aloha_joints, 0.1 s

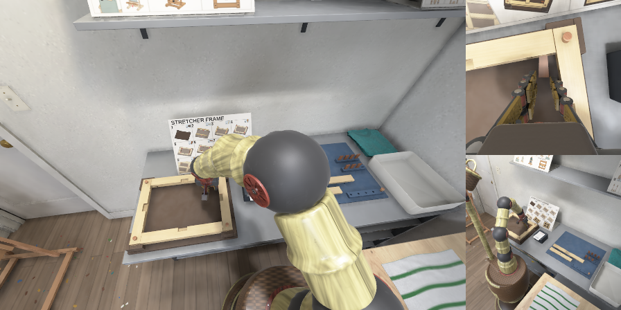R joints -36 7 34 100 -23 28 55, 511 293 857, 29 -1 -96, 0 -100 1, 26. Torso joints 121. Base. Camera 52 194 1611, 66 -1 -75, -1 -100 0
[-0.634, 0.114, 0.592, 1.751, -0.394, 0.485, 0.965, 0.20, 0.121, 0.000, 0.000, 0.000]

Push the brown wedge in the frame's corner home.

[-0.587, 0.206, 0.503, 1.707, -0.120, 0.621, 0.625, 0.20, 0.121, 0.000, 0.000, 0.000]
